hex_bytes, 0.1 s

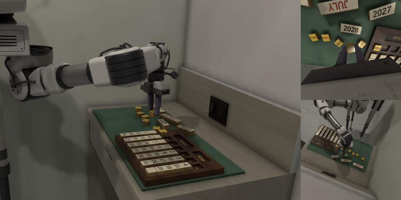R 31 355 1085, 0 100 0, 69 0 -73, 24. Camera 437, 1 28 96, 100 -5 0

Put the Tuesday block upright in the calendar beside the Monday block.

79992E80C8008018D9DC8
